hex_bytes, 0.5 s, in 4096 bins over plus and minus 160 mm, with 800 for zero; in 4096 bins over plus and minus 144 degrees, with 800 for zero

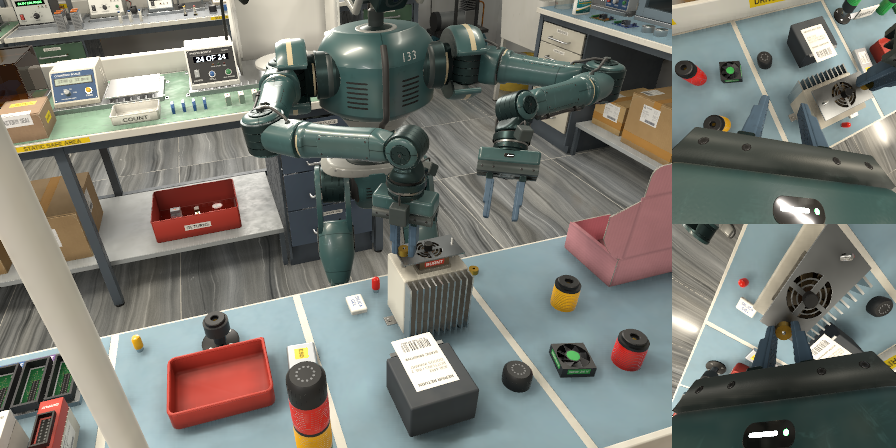R 98 571 766, 0 100 0, 91 0 -42, 21. L 285 527 803, -22 75 -63, -94 0 33, 41. Base. Camera 756, -3 55 83, 100 5 0

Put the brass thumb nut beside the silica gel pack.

7F57FE7F17FE80048AFFF7F67FF7FD800800800A11800800800
